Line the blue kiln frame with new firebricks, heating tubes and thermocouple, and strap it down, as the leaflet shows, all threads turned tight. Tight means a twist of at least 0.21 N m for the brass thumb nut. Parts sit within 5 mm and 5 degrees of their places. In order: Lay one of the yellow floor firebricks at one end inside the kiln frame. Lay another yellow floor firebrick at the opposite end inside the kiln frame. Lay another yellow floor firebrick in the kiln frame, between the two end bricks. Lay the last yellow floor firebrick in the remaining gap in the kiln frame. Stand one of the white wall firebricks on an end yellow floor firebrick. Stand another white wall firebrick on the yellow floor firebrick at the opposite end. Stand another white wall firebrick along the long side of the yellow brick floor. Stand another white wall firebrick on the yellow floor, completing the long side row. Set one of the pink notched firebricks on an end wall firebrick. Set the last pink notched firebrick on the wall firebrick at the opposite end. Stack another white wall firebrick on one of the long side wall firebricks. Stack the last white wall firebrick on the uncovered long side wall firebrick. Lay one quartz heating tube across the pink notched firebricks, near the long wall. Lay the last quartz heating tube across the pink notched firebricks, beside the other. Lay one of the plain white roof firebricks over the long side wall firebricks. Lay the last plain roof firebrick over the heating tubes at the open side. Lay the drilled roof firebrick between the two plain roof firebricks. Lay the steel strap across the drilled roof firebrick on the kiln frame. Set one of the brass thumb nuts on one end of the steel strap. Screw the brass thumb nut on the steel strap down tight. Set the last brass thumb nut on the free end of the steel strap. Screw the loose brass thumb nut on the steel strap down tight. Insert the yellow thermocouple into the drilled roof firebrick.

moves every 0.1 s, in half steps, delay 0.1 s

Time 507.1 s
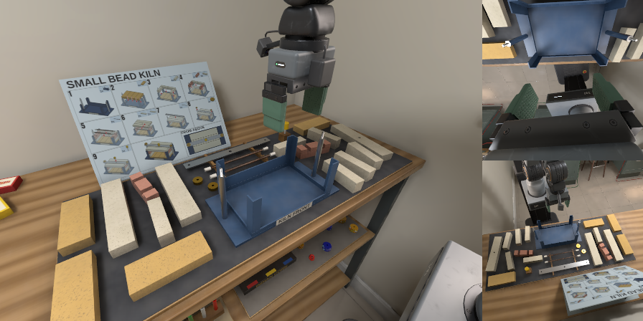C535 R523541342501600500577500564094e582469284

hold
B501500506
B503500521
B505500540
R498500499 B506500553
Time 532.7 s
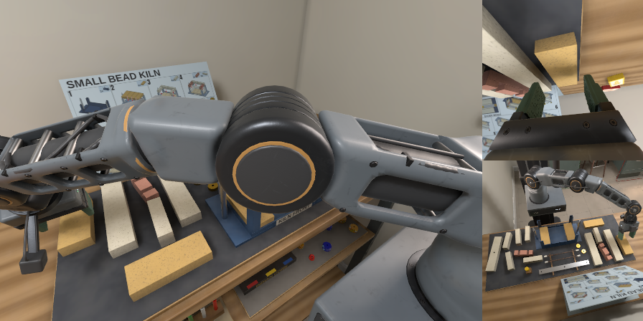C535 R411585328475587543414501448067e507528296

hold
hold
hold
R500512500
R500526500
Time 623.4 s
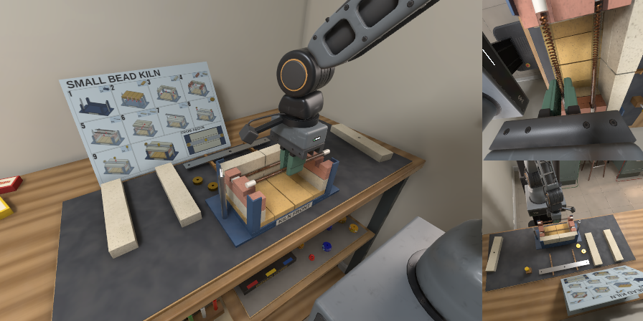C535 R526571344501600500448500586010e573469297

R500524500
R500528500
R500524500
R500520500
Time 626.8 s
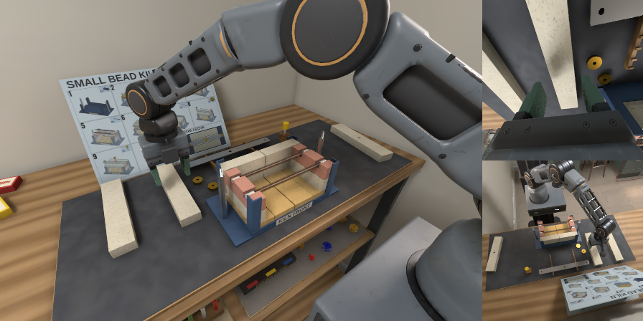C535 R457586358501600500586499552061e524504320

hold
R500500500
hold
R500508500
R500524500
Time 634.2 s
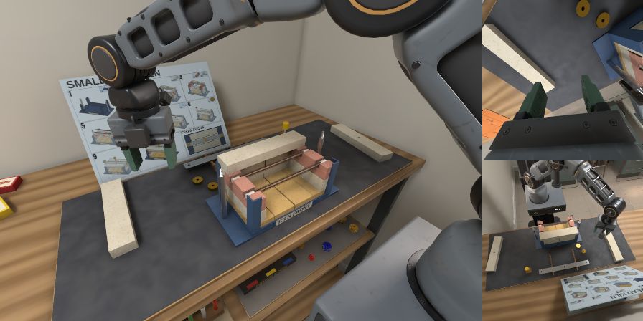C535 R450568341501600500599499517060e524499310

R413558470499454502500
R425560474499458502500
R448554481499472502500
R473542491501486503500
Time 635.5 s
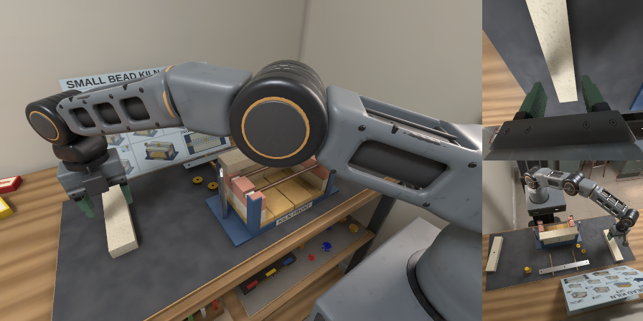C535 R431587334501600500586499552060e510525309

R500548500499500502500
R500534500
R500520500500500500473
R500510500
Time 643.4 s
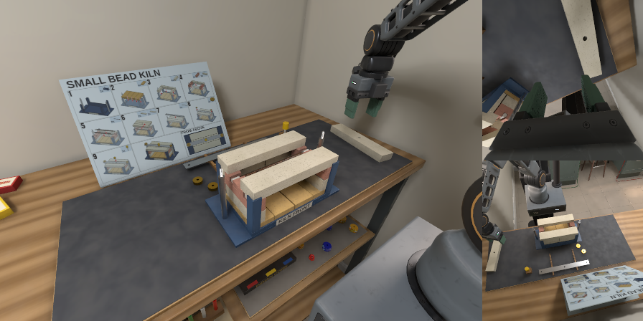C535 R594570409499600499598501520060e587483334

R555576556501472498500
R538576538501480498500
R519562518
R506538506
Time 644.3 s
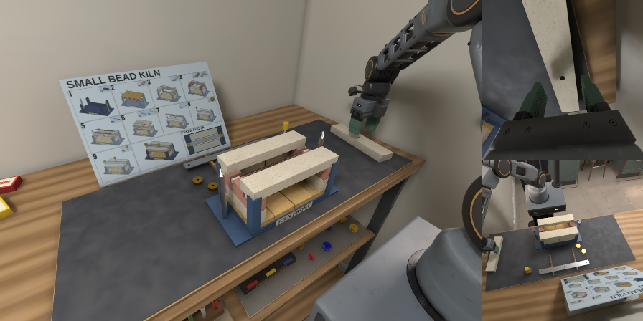C535 R603587418501600499594500534060e591494346

R500526500
R500532500
R500530500
R500522500
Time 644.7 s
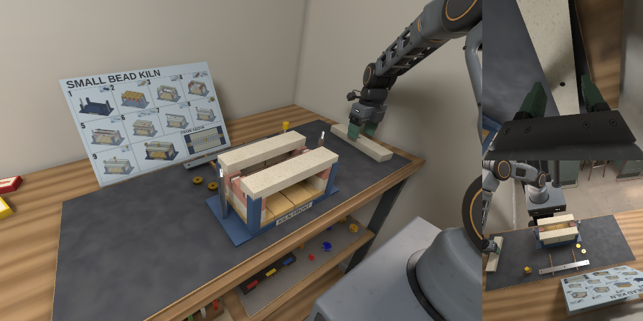C535 R603593418501600499594500535060e591497348

R500514500500500500473
hold
hold
hold
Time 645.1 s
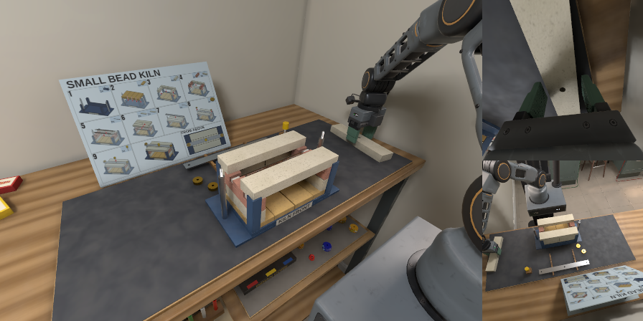C535 R603595418501600499594500535060e592498349

hold
hold
hold
hold
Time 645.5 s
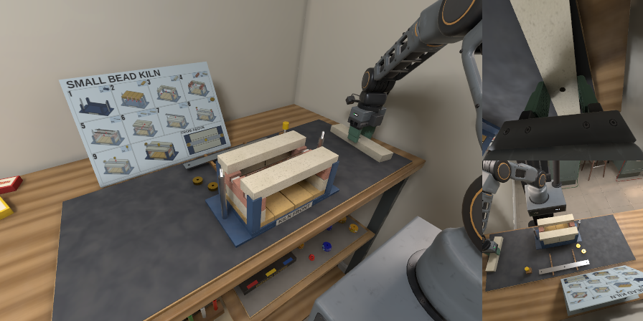C535 R603595418501600499594500535048e592498349

R500496500
R500478500
R498454499
R492424493502504501500
R479404485500510500500
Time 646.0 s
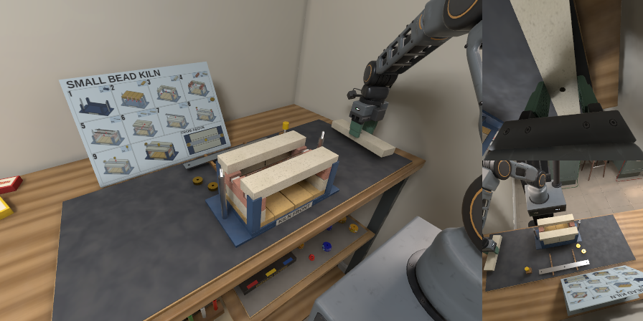C535 R603586417500600500594500534048e591493345

R460402470500518500500
R441414454500528500500
R428428444500534500500
R420438439499538502500
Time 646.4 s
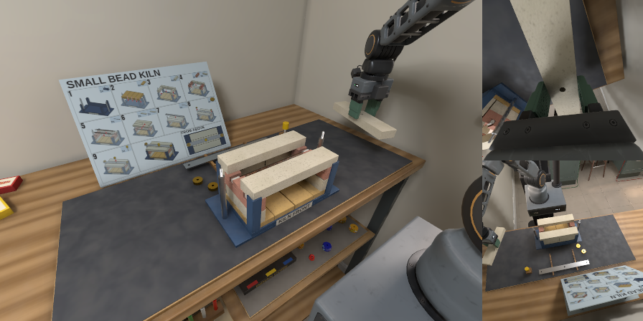C535 R591567409501600500599499515048e585481332

R416450434497540501500
R415458432497542501500
R412464432500542500500
R410468431500542500500
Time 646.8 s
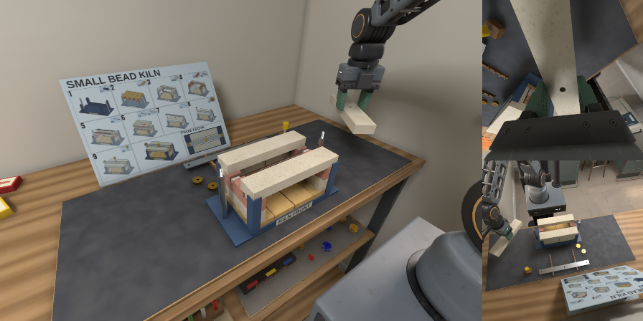C535 R572557394501600500599499484048e579473317

R410474429499542502500
R410478429499544502500
R408482428499544502500
R407486429499544502500
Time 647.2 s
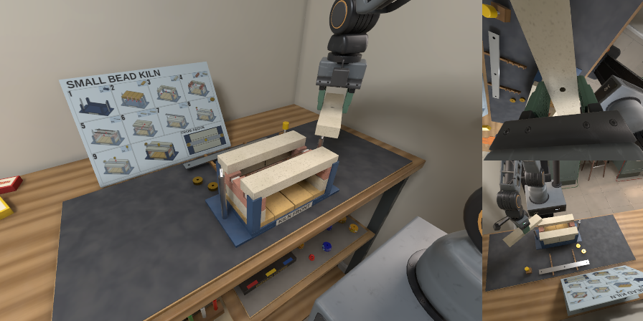C535 R553552379501600500589499454048e577470305

R407490429499544502500
R407494429500544500500
R406502427500544500500
R410510431499544502500
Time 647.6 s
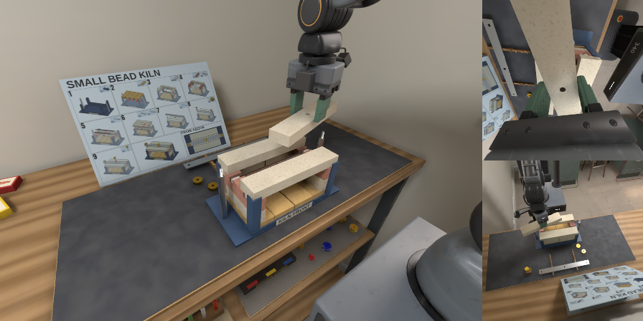C535 R533551363501600501569500427048e576469298

R425520442499536502500
R442530457499526502500
R468536476499516502500
R488536493
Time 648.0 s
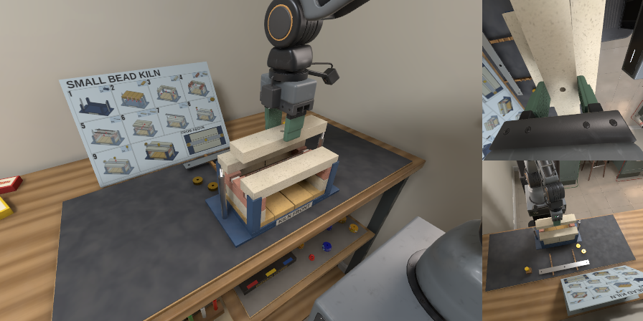C535 R520557354500600500552500415048e572469299

R500524500
hold
hold
R500498500
R500500500
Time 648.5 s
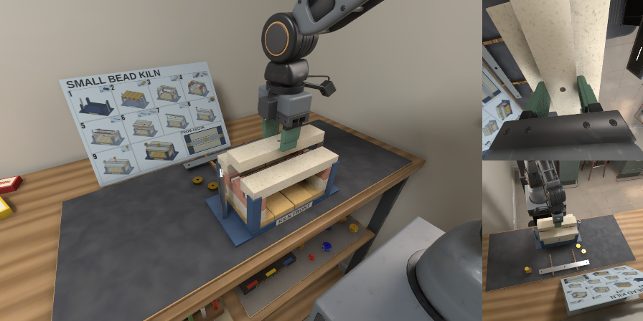C535 R520560354500600500552500414048e571469300

R498506499
R498514499498498499500
R500518500
R502518501
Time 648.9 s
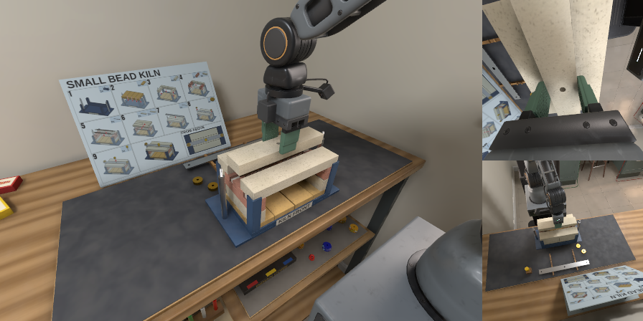C535 R520563354501600499552499415048e570470301

R500520500
R500520500
R500516500
R500510500
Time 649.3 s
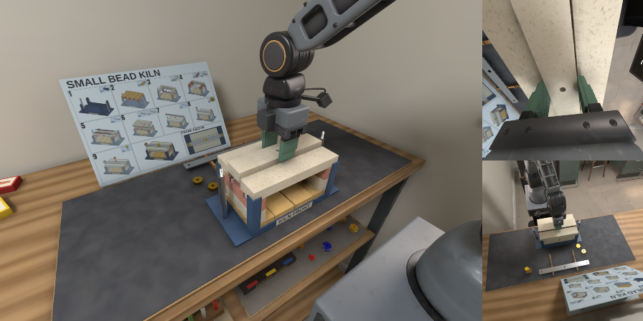C535 R520567354501600499552499415048e569470303

R500506500
hold
hold
hold
R500498500500500500510
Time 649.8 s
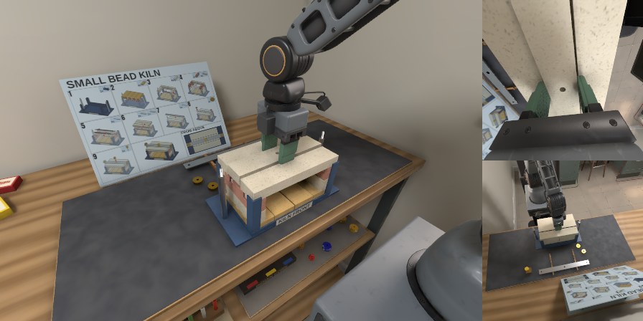C535 R520568354500600499552499415048e568471303

hold
hold
hold
hold
hold
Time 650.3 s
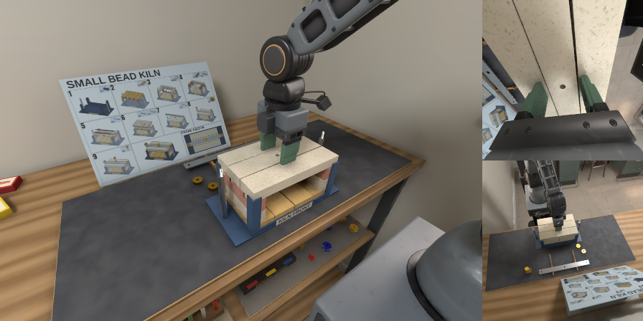C535 R520567354500600499552499415058e568471303

R500492500
R500478500
R494468510500500500482
R482472531
R467484557
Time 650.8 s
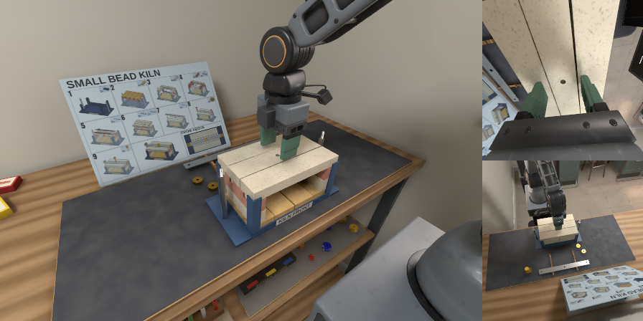C535 R519562355500600499552499415058e568471303

R452496581
R445506593
R442516596502502501500
R442526596
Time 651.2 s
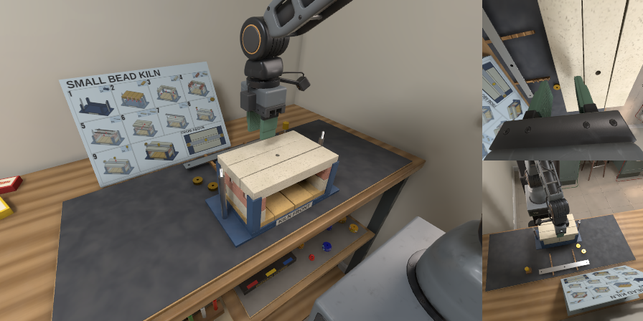C535 R509562373501600499552499415040e557478317

R444534595
R446544591
R448556585
R457570570
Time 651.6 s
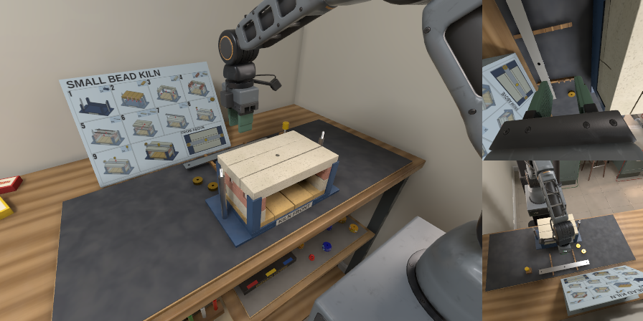C535 R497570393501600499552499414040e545494333

R470582552
R481576533
R492558514
R499534502
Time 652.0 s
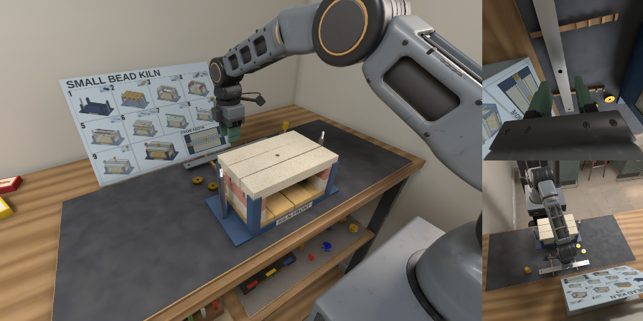C535 R491586403501600499552499414040e540508341

R501514498
hold
R500500500
hold
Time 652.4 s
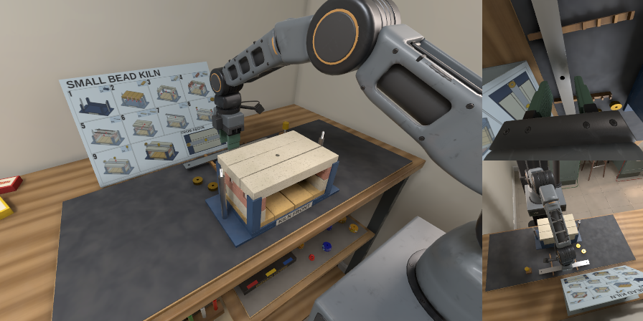C535 R491589403500600500552500414040e539508341

R500506500
R500518500
R500528500
R500532500
R500526500
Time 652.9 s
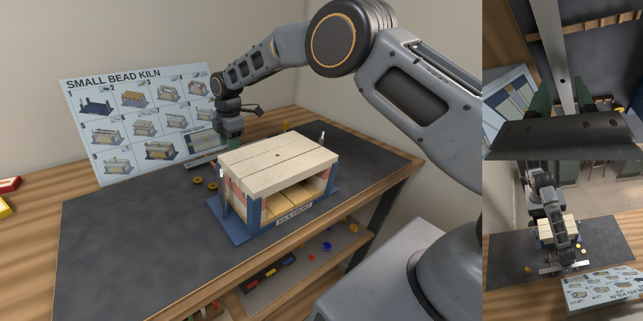C535 R491594403500600500552500414040e539510342

R500516500
R500510500502500501473
hold
hold
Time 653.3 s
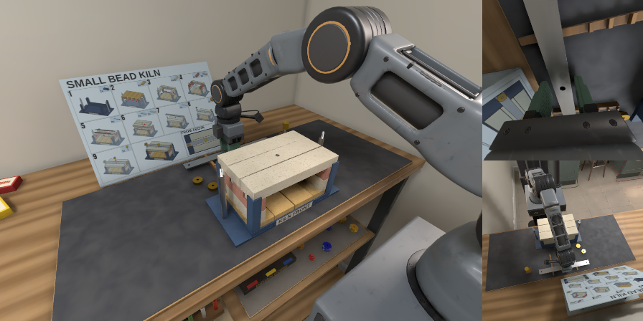C535 R491597403500600500552500414040e538511343

hold
hold
hold
R500486500
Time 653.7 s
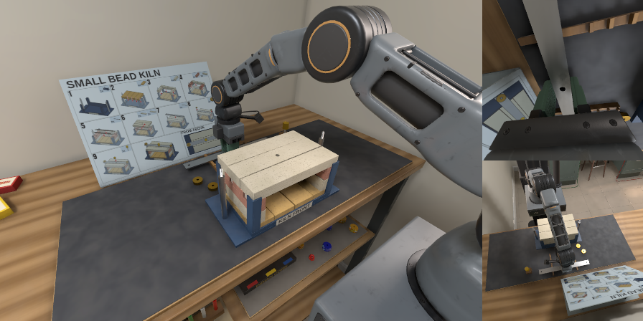C535 R491597403500600500552500414028e538511343

R500466500
R504442493
R512422479
R524414459
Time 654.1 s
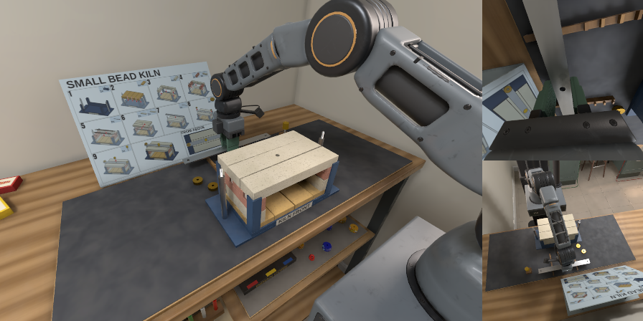C535 R492588402500600500552500414028e541504339

R539414437
R548418422
R553424413498500499500
R555432410
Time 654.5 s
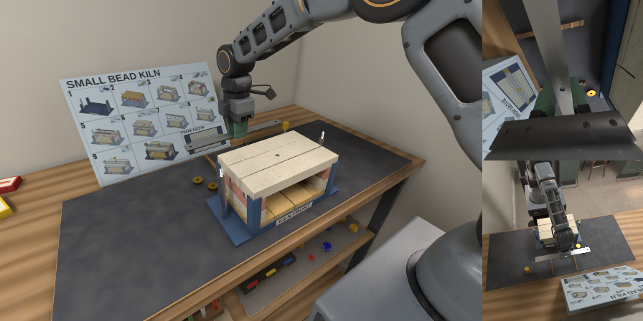C535 R500570388500600501552501414028e551485325

R556436408
R557442403
R558452402
R554470411
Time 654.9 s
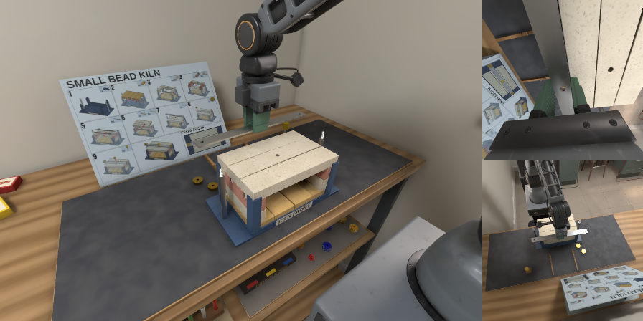C535 R512558367500600501552501414028e565472307

R544492429
R527514453
R512532479
R503530495
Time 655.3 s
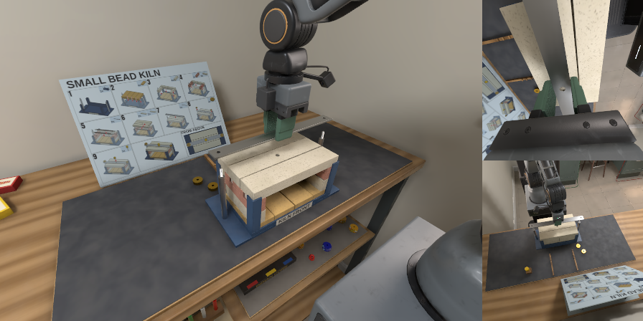C535 R520557354500600500552500414028e572469299

R500514500
hold
R500498500
hold
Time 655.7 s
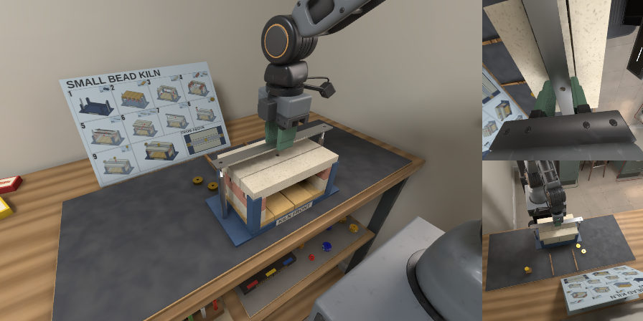C535 R520561354500600500552500414028e571470300

R500502500
R501508498
R500512500
R500510500
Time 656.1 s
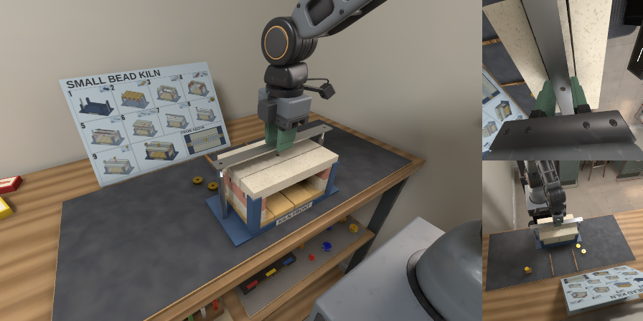C535 R520562354500600500552500414028e570470300

R500506500498500499500
R500504500
hold
hold
